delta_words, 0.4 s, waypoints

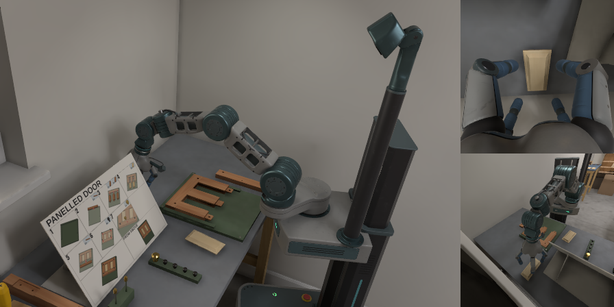R -285 979 1360, -25 97 4, -90 -21 -38, 99, tips 0 -59 157, 59 0 157, 0 59 157, -59 0 157. Base. Camera 1850, 5 51 86, 100 -10 0

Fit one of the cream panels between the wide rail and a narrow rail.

R right 5 down 46 near 7 tipnear 2 tipright 14 open 1t500500500i500500500m500500500r499500500 B500500500
